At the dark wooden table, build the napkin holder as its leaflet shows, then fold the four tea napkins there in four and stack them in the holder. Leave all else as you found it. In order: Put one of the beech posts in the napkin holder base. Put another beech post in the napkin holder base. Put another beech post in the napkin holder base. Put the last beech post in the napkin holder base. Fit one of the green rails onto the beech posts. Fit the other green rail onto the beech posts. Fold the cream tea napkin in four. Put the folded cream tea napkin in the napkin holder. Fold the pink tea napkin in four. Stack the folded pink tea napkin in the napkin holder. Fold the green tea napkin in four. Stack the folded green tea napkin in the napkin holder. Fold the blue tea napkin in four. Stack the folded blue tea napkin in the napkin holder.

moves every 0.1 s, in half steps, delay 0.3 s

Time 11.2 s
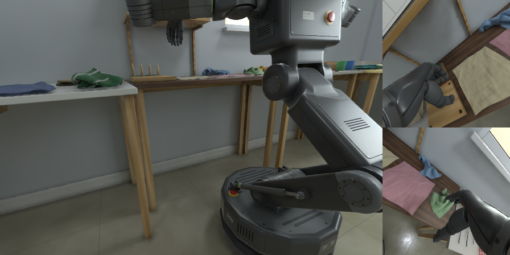C519 R621466551500600500462500592096t515488623i521606624m504606625r487607622l472604602e710442524 L485469514500600500538500408047t514484624i521422625m504423625r488422622l472420609e464452429

B499559507
B499554506
B499549505
B499544504
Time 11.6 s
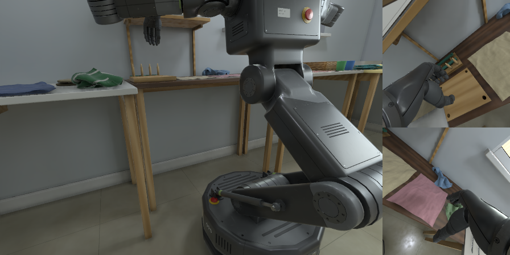C519 R594466541500600500460500592096t515488623i521606624m504606625r487607622l472604602e683442515 L458469501500600500540500408047t514484624i521422625m504423625r488422622l472420609e438452415

B500537503
B500530503
B499524503
B499517502
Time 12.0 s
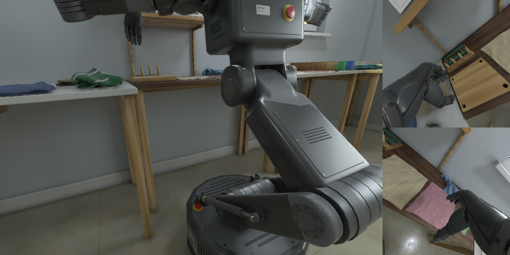C519 R574466533500600500459500591096t515488623i521606624m504606625r487607622l472604602e662442508 L439469491500600500541500409047t514484624i521422625m504423625r488422622l472420609e420452405

B500510501
hold
hold
hold
